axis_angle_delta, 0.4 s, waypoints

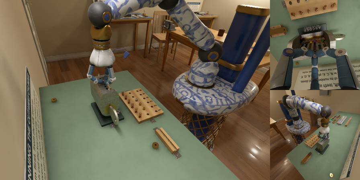R 595 -62 171, -1 0 -100, 65 76 0, 6, tips 0 -11 131, 9 6 131, -10 5 131. Base. Camera 767 443 514, -44 -69 -58, -87 49 7

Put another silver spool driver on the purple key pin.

position: 0.1 0.0 -0.6; gripper: 0.0; thumb: 0.0 0.3 -0.3; index: -0.4 -0.3 -0.3; middle: 0.4 -0.2 -0.2
base: 0.0 0.0 0.0
